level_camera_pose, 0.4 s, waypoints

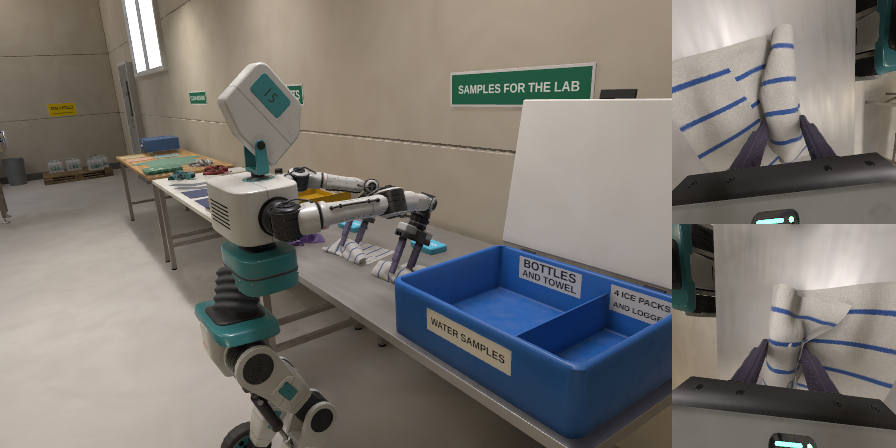R 179 650 1580, -41 88 -23, 77 47 44, 57. L 8 648 1898, -41 88 -23, -77 -47 -44, 56. Base. Camera 687, -2 28 96, 100 7 0
R545663645459588477577547544057 L502662724459588477423453456056 B500500500

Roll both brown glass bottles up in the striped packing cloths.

R545663645459588477577547544070 L502663724459588477423453456070
